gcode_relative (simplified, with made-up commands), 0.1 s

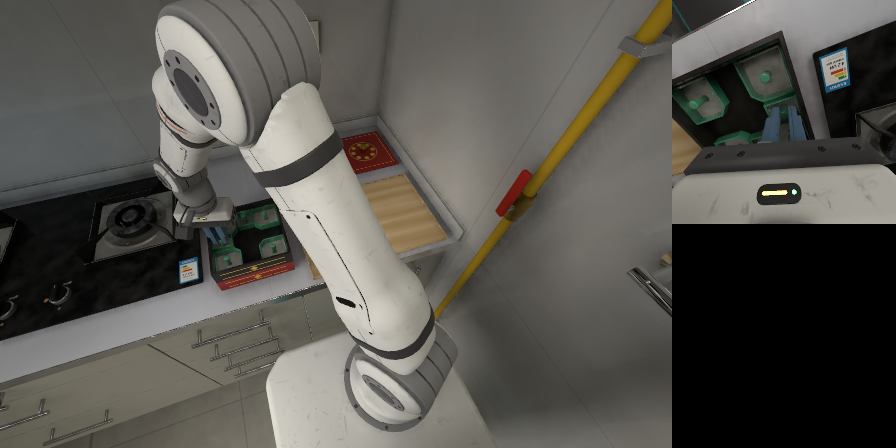R 468 260 89, 0 0 -100, 26 97 0, 11. Base. Camera -6 126 688, 57 -19 -80, -32 -95 0

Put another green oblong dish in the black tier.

G91 G1 X0.1 Y0.1 Z-2.1 A0.0 B0.0 C0.0 S6.3
